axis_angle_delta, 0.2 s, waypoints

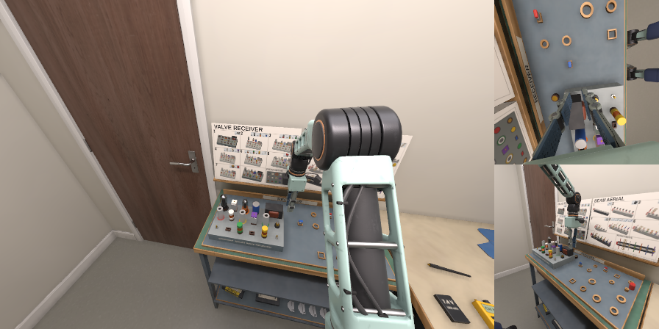R 559 57 151, 0 0 -100, -99 -13 0, 26. Base. Camera 7 151 713, 82 15 -55, 18 -98 0

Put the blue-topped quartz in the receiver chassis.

position: 0.8 -4.4 -1.7; rotation: -0.09 -0.01 -1.00 6.2
base: 0.0 0.0 0.0
